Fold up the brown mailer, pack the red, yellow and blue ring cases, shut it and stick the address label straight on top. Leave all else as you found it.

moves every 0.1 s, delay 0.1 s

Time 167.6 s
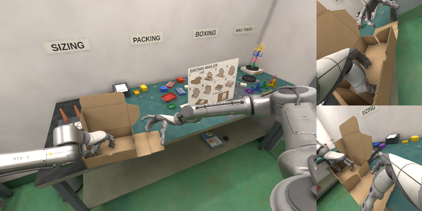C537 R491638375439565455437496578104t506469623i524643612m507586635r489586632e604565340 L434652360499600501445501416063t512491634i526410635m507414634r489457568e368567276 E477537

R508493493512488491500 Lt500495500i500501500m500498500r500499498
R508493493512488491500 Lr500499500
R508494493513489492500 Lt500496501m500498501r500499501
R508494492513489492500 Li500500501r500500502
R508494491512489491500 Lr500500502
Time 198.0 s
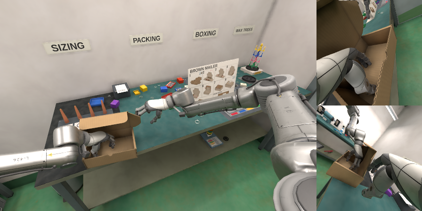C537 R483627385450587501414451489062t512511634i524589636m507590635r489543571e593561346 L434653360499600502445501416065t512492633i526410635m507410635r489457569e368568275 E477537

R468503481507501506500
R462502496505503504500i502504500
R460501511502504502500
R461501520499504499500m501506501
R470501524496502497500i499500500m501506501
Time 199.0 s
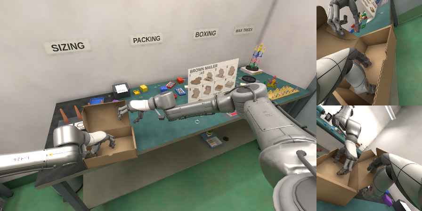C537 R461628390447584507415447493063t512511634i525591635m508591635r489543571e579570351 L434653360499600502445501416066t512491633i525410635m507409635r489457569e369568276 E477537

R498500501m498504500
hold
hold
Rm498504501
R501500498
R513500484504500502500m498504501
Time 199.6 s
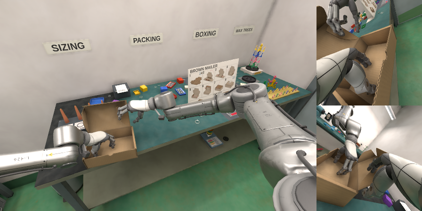C537 R461627390447584507415447492064t512511634i525591635m507591635r489543571e579571351 L434653360499600502445501416066t512491633i525410635m507409635r489457569e369568276 E477537

R527500471507499503500
R541500473504497502500m499500500
R545500481500495500500m499498500 L499509497
R539502480500500498500m500497500 L498498495500498500500
R529503472502507497500m501497500 L498484492500495500500
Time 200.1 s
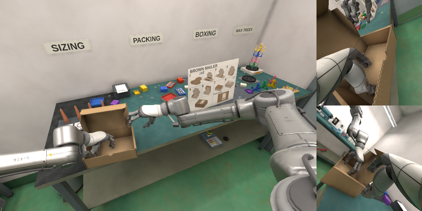C537 R477627379445583510417446486065t512511634i525591635m505594636r489543571e596572343 L434653359499600502445501416065t512491633i526410635m507409635r489457569e368568276 E477537

R522503461505512496500m502497499 L499467489501493500500r500500501
R517502456506515496500 L501457487501493500500i500499500r500500502
R510503458504516495500 L501464484502492499500
R503505464500517494500 L501474482502491498500
R498506467497517494500 L500481481502491498500e490500485
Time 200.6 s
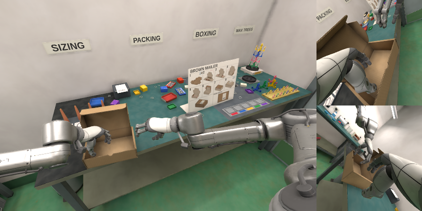C537 R487629361456586528412453504063t512511634i525591635m507591635r489543571e613580328 L434637353500600504457503410063t512489634i526409635m507410635r489457571e363563269 E477537

R495506468496517494500 L500484480502492498500e491500486
R493506471495517495500 L500490474503493498500e489507480
R491506474493516495500 L498496468503494498500e488512475
R488508477492516496500 L495502465503494499500e488515472
R487509479491516496500 L494505464503495499500e490515472
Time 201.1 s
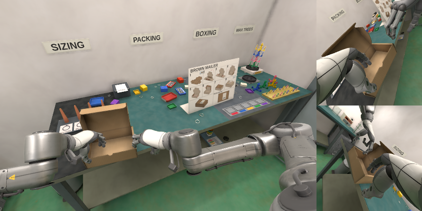C537 R485632346473592529414464535063t512511634i525590635m507591635r489543571e609593326 L434631341503600509470509405063t512489634i526409635m507410635r489457571e357565259 E477537

R486509480491516496500 L495505464503495499500
R486510480491516496500 L495507466502496499500
R484516485491516497500 L496518476502496499500
R481524491492516498500 L497530487502496499500
R479530494492516498500 L498537495502496499500
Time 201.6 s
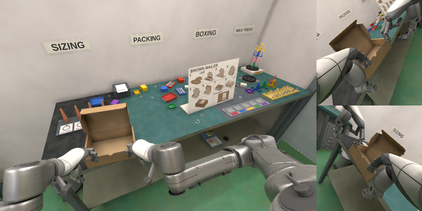C537 R476641337486597518428477566063t512511634i525590635m507591635r489543571e588613327 L432639326504599515479515403063t512489634i526409635m507410635r489457571e353578242 E477537

R480530496493516498500 L497537499502497500500e507530492
R486519504496510499500 L497524505502498500500e506518499
R492507513 L497509512501499500500
R495500522500499500500e500488512 L497501520500498500500
R496500527500496500500 L497500523500496500500
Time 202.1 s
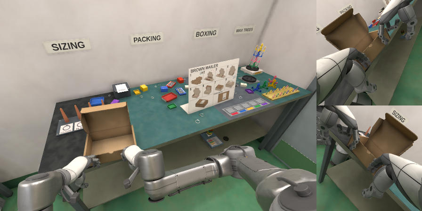C537 R470649340490599513439483577063t512511634i525590635m507590635r489543571e577621325 L430649329503598517483517403063t512489634i526409635m507410635r489457571e356586241 E477537

R495499531500495500500 L497499524500495500500
R495499532500495501500 L496499524500495500500
R494498532500495501500 L496498524500495501500
R495499531500495501500 L497499524500495501500
R494499530500495500500e498484513 L497499524501495500500e508500518
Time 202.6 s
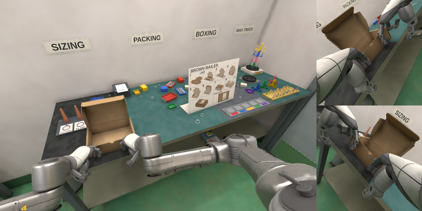C537 R467650356489599512432484572063t512511634i525590635m507590635r489543571e578613331 L427650342502599516491516402063t512489634i526409635m507410635r489457571e359587249 E477537

R494499529501496500500e496485513 L496499524501496500500
R493498525 L494499521
R495497518500499501500 L494497516500499500500
R503489501 L497489498
R513479487500501500500 L500479481500499500500
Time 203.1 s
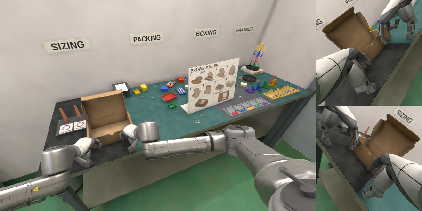C537 R464649368488599511429484568063t512511634i525590635m507590635r489543571e576606336 L425649352501599517496517401063t512489634i526409635m507410635r489457571e362586256 E477537

R517470487500502499500 L497469479500498500500
R517464496499503499500 L491464487499497500500
R515463504498503498500e508473512 L487463493497497501500e490466498
R513465506498503498500e506472513 L487465495497497501500e491466498
R508477504 L491477497e495478499
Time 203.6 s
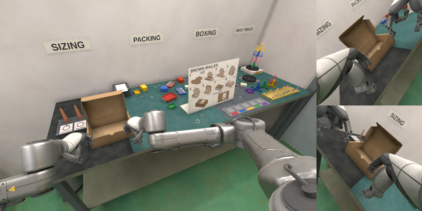C537 R471633366490599510431486571063t512511634i525590635m507590635r489543571e582599339 L421633345500599515500515401063t512489634i526409635m507410635r489457571e357576252 E477537

L497491497
R501498499
L501500499
hold
hold
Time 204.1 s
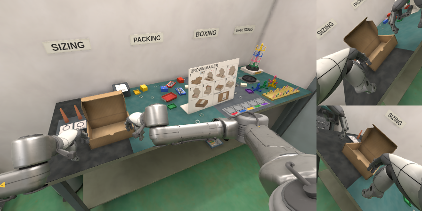C537 R473629367491599510432487572063t512511634i525590635m507590635r489543571e584594341 L419629344500599514501514401063t512489634i526409635m507410635r489457571e355570251 E477537

R501499498 L501498499
R501498497 L501497499
hold
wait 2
E509500
E533500
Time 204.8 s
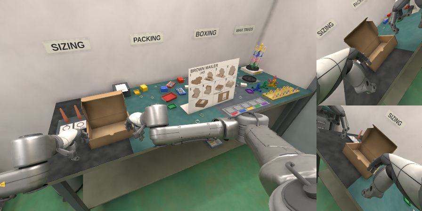C537 R473629366491599510432487572063t512511634i525590635m507590635r489543571e584594341 L419629344500599514501514401063t512489634i526409635m507410635r489457571e355570251 E477537

E566500
E594500
E605500
E593500
E563500
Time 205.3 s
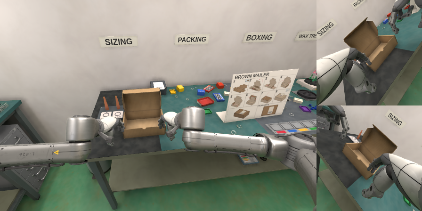C537 R526629366495599512464487592063t512511634i525590635m507590635r489543571e619594302 L468629366505599513464514408063t512489634i526409635m507410635r489457571e374570303 E499537

L500499498
hold
hold
hold
hold
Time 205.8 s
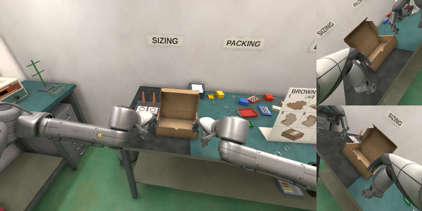C537 R548629360497599513479487597063t512511634i525590635m507590635r489543571e629594282 L490629369507599512449514415063t512489634i526409635m507410635r489457571e387570323 E509537

hold
R515492494498494499500t500499500i500502500m500502500 L485491510499492500500t500501500i500499500m500498500
R530485490497487498500t499495500i500505500m500505500 L470482521498485500500t499505500i500496500m500495500
R538480488497483498500t499494500i500506500m500506500 L462477525498482500500t499506500i500494500m500494500
R538481487496483499500 L462478525498482500500e490480495
R538481487496483499500 L462478526499482500500i500498500e492479496
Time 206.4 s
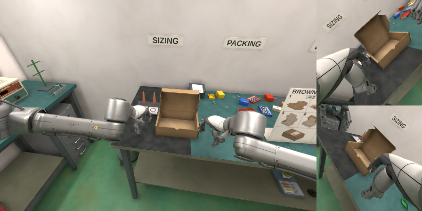C537 R557624357498600510465490593071t512507634i525595636m507595635r489543571e639583275 L481623376505599511464512407071t512492634i526406635m507406635r489457571e383565321 E509537

R538481488496483498500 L462478527499482500500
R538480488496483498500 L462478527498481500500
R535481488496484499500 L462479526498481500500
R522487492498490500500 L462478526499482501500
L462478526499482501500
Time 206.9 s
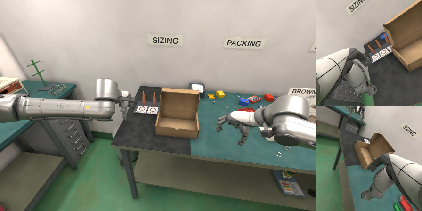C537 R576615351499600502438497579075t511505634i525597636m507597635r489543571e650560262 L461612391503600508497508400075t511495634i526403635m507404635r489457571e379555318 E509537

R501499499 L462479526498482501500e502486502
R500499500499500499500 L462478526498482500500e504487503
L462478525499482500500e504489503
R500499499500500500500 L462478525499482501500e506491505
L462478526499481501500e511491509
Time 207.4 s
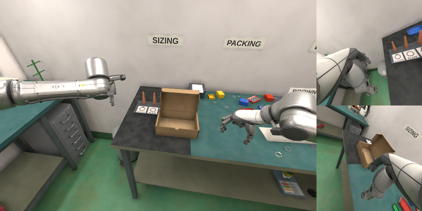C537 R579613350499600501436499577075t511505634i525597636m507597635r489543571e650557261 L439600406501600505532505405075t511495634i526403635m507404635r489457571e379547318 E509537

R500499499 L463478526498482501500
L463479526498482501500
L465480524499483501500
L478487514500489500500
L492494505
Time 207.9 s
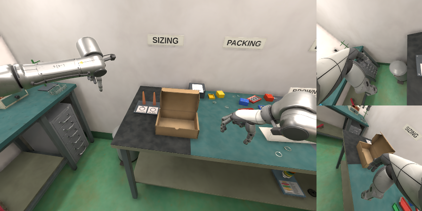C537 R579614350499600501436498577075t511505634i525597636m507597635r489543571e650557261 L421591418499600501558501419075t511495634i526403635m507404635r489457571e384544322 E509537

hold
R500499498
hold
B503497497
B509492491
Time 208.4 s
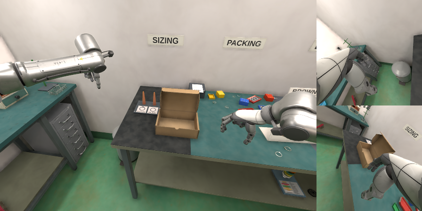C537 R579614350499600501436498577075t511505634i525597636m507597635r489543571e650557261 L419589420499600502561502421075t511495634i526403635m507404635r489457571e385544323 E509537

B515486483
L504499501500500501500 B521481476
L504499500 B527476470
B533470464
B538465458
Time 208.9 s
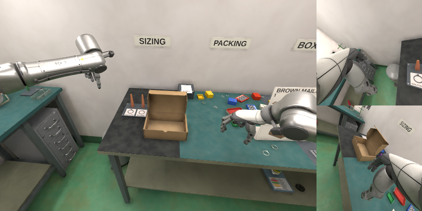C537 R579614351499600501436498577075t511505634i525597636m507597635r489543571e651557261 L420589420499600502561502421075t511495634i526403635m507404635r489457571e386544323 E509537

B542461454
B545458450
B548454445
B550452443
B552450441
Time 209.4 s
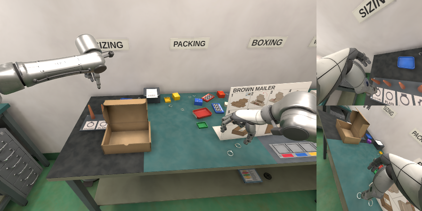C537 R579614350499600501436498577075t511505634i525597636m507597635r489543571e651557261 L419590420499600502561502421075t511495634i526403635m507404635r489457571e386544323 E509537

B552449440
B553448439
B553449440
B552451441
B550452443
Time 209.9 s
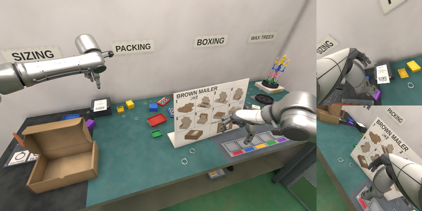C537 R579614350499600501436498577075t511505634i525597636m507597635r489543571e650557260 L419589419499600502561502421075t511495634i526403635m507404635r489457571e385544322 E509537

B547455446
B544458450
B540462454
B536467461
B531472466
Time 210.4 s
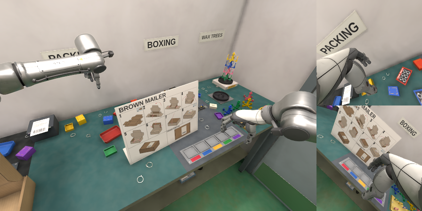C537 R578614350499600501436498577075t511505634i525597636m507597635r489543571e650557260 L419589419499600502561502421075t511495634i526403635m507404635r489457571e384544322 E509537

B526477472
B519483478
B513488485
B507494492
hold
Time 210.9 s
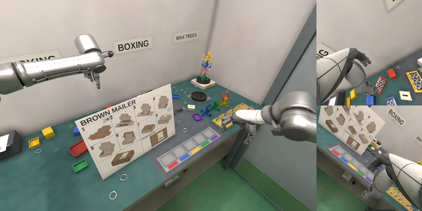C537 R578614350499600501436498577075t511505634i525597636m507597635r489543571e649557260 L419589419498600502561502421075t511495634i526403635m507404635r489457571e384544322 E509537

hold
hold
hold
hold
hold
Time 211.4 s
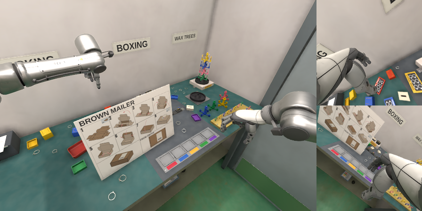C537 R579613350499600502436498577075t511505634i525597636m507597635r489543571e651557261 L419589420499600502561502421075t511495634i526403635m507404635r489457571e385544323 E509537

hold
hold
hold
hold
L494512498500495500500
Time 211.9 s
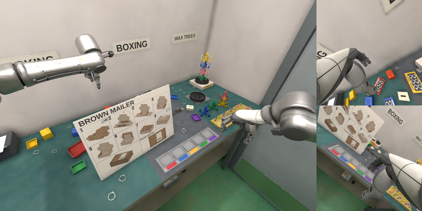C537 R579614350499600501436498577075t511505634i525597636m507597635r489543571e650557261 L419589420499600502561502421075t511495634i526403635m507404635r489457571e385544323 E509537

L487524498500490500500
L484531498500488500500
L483531498500488500500
L482534497500486500500
L480538497500484500500
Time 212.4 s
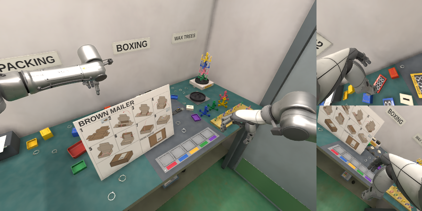C537 R579614350499600501436498577075t511505634i525597636m507597635r489543571e650557261 L413601419499600501572502431075t511495634i526403635m507404635r489457571e385549323 E509537

L479540497500484501500e508519505
L479540498500484501500e510519506
L479539498501484500500e510521506
L480540497500485500500e511524505
L483540497500487501500e513523505
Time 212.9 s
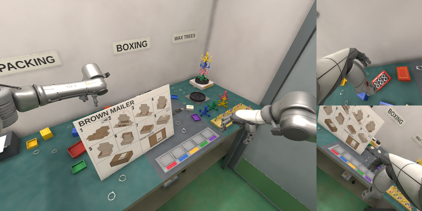C537 R579613350499600501436498577075t511505634i525597636m507597635r489543571e650557261 L401624419499600501590502457075t511495634i526403635m507404635r489457571e388561325 E509537

L488539497500490501500
L494524498
L497509498501498500500
L500499499
hold
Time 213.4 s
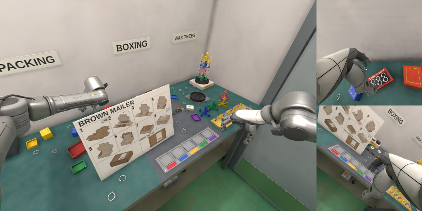C537 R579614350499600501436498577075t511505634i525597636m507597635r489543571e650557261 L397637418498600501595502468075t511495634i526403635m507404635r489457571e391568326 E509537

L501501499
L500515499
L500530499
L500531498
L500524498
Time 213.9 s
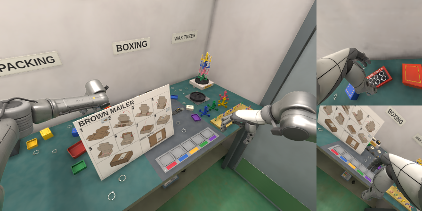C537 R579614350499600501436498577075t511505634i525597636m507597635r489543571e650557261 L397643418498600501595502468075t511495634i526403635m507404635r489457571e393572327 E509537

L499516498
L500512499
L501506499
L500502499500499500500
hold
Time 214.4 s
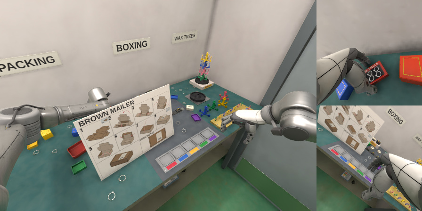C537 R579614350499600501436498577075t511505634i525597636m507597635r489543571e650557261 L397652418498600501595502468075t511495634i526403635m507404635r489457571e395577327 E509537

hold
Lt500497500i500501500m500502500
Lt501494500i500505500m500505500
hold
Lt501495500i500505500m500505500
Lt501495500i500505500m500505500
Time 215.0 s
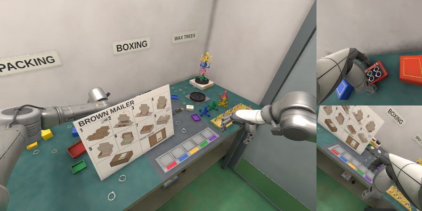C537 R579614350499600501436498577075t511505634i525597636m507597635r489543571e650557261 L397652418498600501595502469067t512490634i526407635m507408635r489457571e396577327 E509537

Lt501495500i500505500m500505500
Li500505500m500505500
Lt501496500i500505500m500505500
Lt501496500i500505500m500505500
Lt500501500i500505500m500499500
Lt500497500i500501500m500501500
